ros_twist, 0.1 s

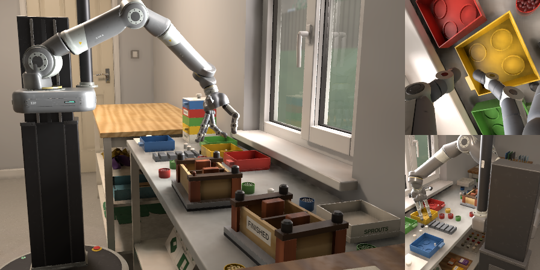R 119 719 872, 35 26 -90, -47 -78 -41, 20, tips 0 -33 176, 30 123 158, 0 11 178, -30 126 155. Base. Camera 1737 149 1176, -95 27 -18, 28 96 0

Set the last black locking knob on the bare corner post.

twist: {linear: {x: 0.001, y: 0.003, z: -0.066}, angular: {x: 0.03, y: -0.02, z: 0.01}}
gripper: {position: 0.020}
thumb: {thumb_x: 0.000, thumb_y: 0.000, thumb_z: 0.000}
index: {index_x: 0.000, index_y: 0.000, index_z: 0.000}
middle: {middle_x: 0.000, middle_y: 0.000, middle_z: 0.000}
ring: {ring_x: 0.000, ring_y: 0.000, ring_z: 0.000}
cmd_vel: {linear: {x: 0.000, y: 0.000}, angular: {z: 0.00}}
